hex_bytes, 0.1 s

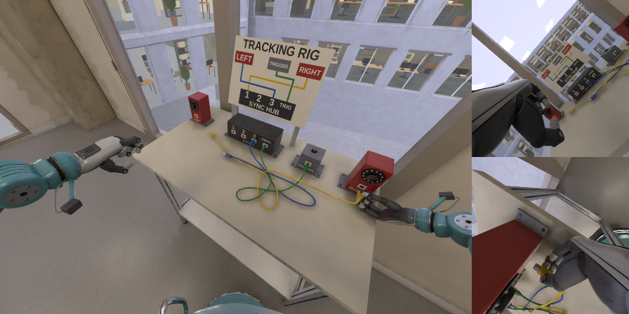R 443 516 305, -67 0 74, 0 100 0, 8, tips 15 35 124, 24 58 125, 7 58 126. L -290 352 337, 24 82 52, -50 56 -66, 16, tips 17 -25 107, 17 -68 108, 6 -43 74. Base. Head 0 46. Camera 570, 0 72 70, 100 0 0

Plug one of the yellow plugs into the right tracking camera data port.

800800800800800800FFF800800800800800800800800800800800800800800800D4B800800800800800800800800800800800800800800
